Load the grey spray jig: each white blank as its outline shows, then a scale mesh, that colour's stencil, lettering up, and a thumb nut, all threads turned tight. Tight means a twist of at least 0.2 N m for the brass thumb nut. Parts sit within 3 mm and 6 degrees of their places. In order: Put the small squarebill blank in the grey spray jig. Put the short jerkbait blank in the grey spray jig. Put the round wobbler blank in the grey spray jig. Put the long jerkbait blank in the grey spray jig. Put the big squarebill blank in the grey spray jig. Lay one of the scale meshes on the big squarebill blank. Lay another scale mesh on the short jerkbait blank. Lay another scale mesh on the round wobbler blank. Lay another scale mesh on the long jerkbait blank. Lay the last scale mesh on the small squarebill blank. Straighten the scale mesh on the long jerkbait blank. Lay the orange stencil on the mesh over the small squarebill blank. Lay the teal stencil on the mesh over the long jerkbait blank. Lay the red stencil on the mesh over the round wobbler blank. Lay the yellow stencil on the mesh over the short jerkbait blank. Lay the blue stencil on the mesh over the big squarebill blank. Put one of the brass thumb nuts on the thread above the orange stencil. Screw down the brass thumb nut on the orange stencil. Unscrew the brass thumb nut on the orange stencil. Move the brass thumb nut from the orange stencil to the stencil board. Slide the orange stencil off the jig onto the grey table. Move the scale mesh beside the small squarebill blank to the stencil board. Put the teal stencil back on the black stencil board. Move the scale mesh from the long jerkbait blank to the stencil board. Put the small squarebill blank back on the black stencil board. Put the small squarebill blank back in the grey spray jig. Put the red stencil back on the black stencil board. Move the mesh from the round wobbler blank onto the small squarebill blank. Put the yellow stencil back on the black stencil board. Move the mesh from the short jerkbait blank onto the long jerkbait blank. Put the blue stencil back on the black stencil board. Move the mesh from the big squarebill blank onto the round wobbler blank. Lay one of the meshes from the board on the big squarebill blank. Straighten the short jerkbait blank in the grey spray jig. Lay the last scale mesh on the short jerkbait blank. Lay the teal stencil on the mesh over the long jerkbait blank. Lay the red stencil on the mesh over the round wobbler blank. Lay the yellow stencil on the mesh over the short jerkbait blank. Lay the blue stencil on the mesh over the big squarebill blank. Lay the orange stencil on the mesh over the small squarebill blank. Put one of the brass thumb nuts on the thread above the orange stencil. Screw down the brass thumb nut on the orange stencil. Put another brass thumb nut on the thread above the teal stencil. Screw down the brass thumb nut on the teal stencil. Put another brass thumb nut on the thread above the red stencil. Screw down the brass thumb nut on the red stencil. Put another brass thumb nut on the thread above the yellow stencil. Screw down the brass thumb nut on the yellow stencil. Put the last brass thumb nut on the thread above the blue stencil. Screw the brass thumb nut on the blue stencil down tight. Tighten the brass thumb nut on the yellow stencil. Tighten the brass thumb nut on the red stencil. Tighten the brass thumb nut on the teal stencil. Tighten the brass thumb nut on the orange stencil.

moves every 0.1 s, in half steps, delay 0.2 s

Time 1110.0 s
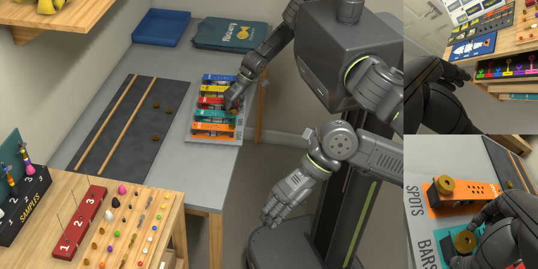C542 R525770580500600500427500432023t513514604i512563605m506538559r492534551l482533547e588686636 L538693400500600500591500542081t513510603i518411604m503410605r489410602l476412586e630668393

R497498500500398500500e418486510
R500496500499390502500t500501500i500498500m500500501r500500503l501499503e446520495
R501496496494378501500t500505500i500494500
R502496494496366499500l501500502e423538483
R501496498498372499500t500505500i500494500
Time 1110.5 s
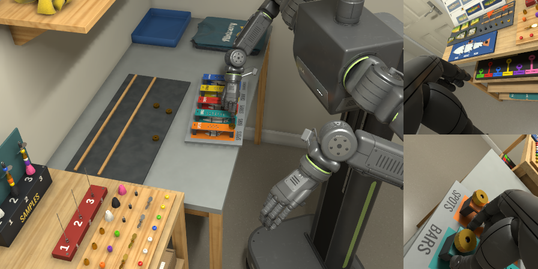C542 R525771580500600501497501400020t513516604i513561606m505536562r492534555l482532550e569682639 L538693400500600500591500543081t513510603i518411604m503410605r489410602l476412586e630668392

R499496502498388499500t500504500i500495500
R500496503498438499500t500504500
R502498501498494499500t500501500
R503500500501548498500t500506499i501492498m500500499r500500499l500500499
R503500500501582498500t501511497i502486496m500500497r500500497l500500498
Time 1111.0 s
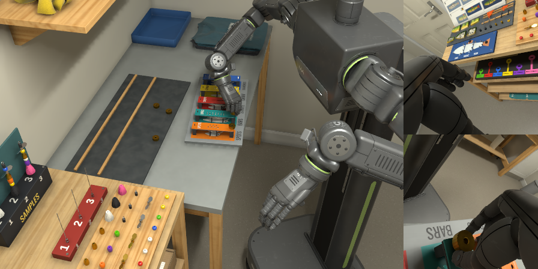C542 R524770579500600499557499418013t513521605i513556606m505536562r492534555l482533550e559689636 L537693400500600500591500543081t513510603i518411604m503410605r489410602l476412586e630668393

R502500501500602500500t501514496i502485495
R500498500500608500500t502515496i502485495m500500497l501500498e568470515
R500498500500610500500i502486496m500500497r500500498l501500498e608508502
R502498501499610502500t503514496i502487496r500500498e653552478
R500498503499612502500t503513497i502489497m500500497r500500498l500500498e673578451
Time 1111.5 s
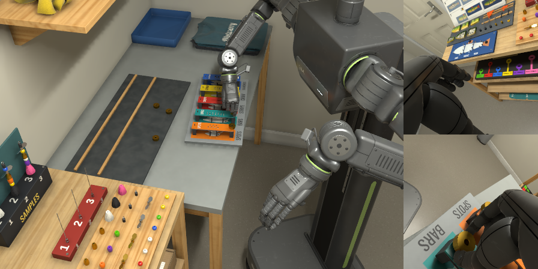C542 R524770579501600500492500400010t512522604i513553605m505537558r492534552l483533547e570682639 L537693400500600500591500543081t513510603i518411604m503410605r489410602l476412586e630668393

R500498503502612501500t503510497i501491497r500500498l500500498e675592420
R500498503502612501500t503508498i501492498m500500498r500500498
R499500502502612501500t503506499i500493498m500501498r500501498l500501498
R499500502502612501500i501493498m500501499l500501499
R500500500500614500500e607602301
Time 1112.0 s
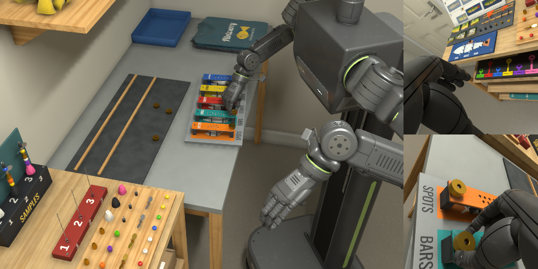C542 R524770580500600499422500438011t512522604i513554606m505537555r492534549l482533545e605701622 L538693400500600500591500543081t513510603i518411604m503410605r489410602l476412586e630668393

R500500500500614500500e573580313
R500500500500612500500t502508498i501491498e542560338
R500500500501602498500t502509498i501490497r499501499e519544370
R499498502502586501500t502508498i501491498m500500499l500501499e502536400
R499498502500560500500t501503499i501496499r500500499e497522440
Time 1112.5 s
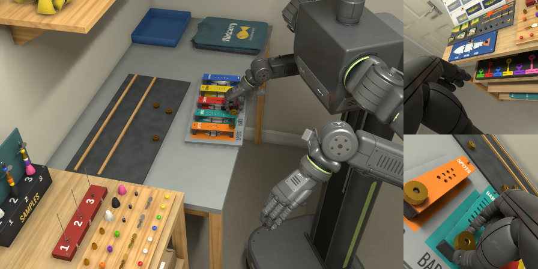C542 R524770580500600499401501513011t513523604i513555606m505538554r492535548l482534544e621717587 L538693399500600500591500543081t513510603i518411604m503410605r489410602l476412586e630668393

R499498502499532502500t500499500i500501500m500500501r501499501l500499500e496510482
R499500502500492500500t500499500m500500501l500499501
R499500502502454501500t500498500i500502500
R499500502502416501500t500498500i500502500e473432676
R499500502500384500500t500496500i500504500
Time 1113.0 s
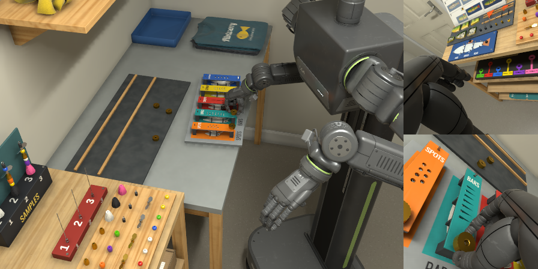C542 R524770580500600500404500529014t513520604i513556606m505538554r492534549l482534544e620718587 L538693399500600500591500543081t513510603i518411604m503410605r489410602l476412586e630668392

R502500501500366500500t500494500i500507500m500499503r500500502l501499502
R502500501498360499500m500500505r500498503l501499503
R501500498498372499500t500498500m500500505r499499505l500500503e291334674
R500500497498390499500i500501500m500500505l500500503e313374603
R500500497498404499500t500501500e355416552
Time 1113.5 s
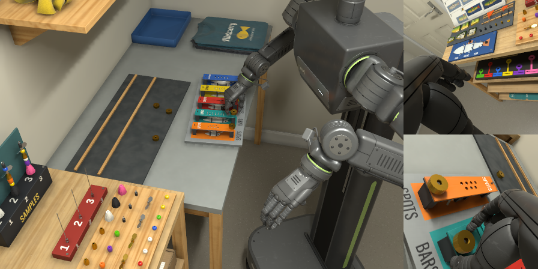C542 R525770580500600500419500441024t513514604i513563606m505537559r492533552l482533547e593689634 L538693400500600500591500542081t513510603i518411604m503410605r489410602l476412586e630668393

R498498499500410500500e389448526
R497496500500402500500r500500501l500500501e429494505
R500496500499392502500t500501500i500498500l500500501e452524494
R501496496496378499500t500505500i500494500
R504496495496368499500e425536484
